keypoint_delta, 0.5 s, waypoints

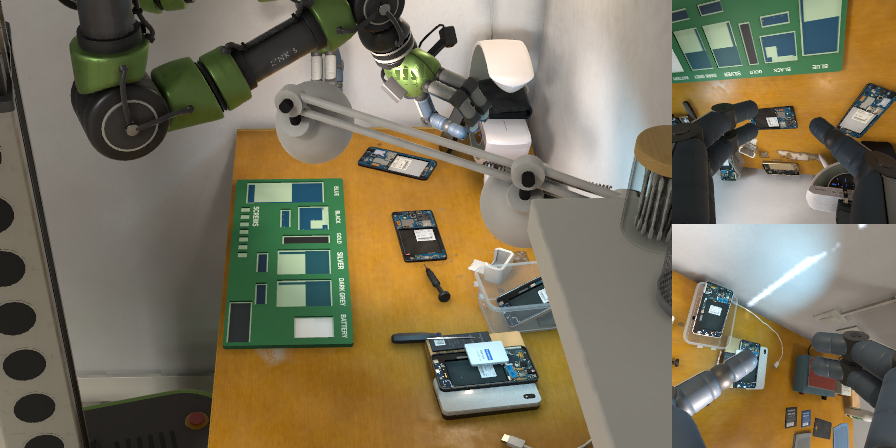R 189 713 1204, 73 59 -35, 23 -70 -68, 44, tips 0 -31 130, 12 30 131, -12 30 131. L 0 842 1526, 12 97 -23, 20 20 96, 46, tips 0 32 145, 12 -31 146, -12 -31 146. Base. Camera 1054, 0 58 81, 100 0 0

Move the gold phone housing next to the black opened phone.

R499500499499502503501496497t500499500i500500500m500500500 L499499499501502505499500496t500501500i500500500m500500500 B565525503
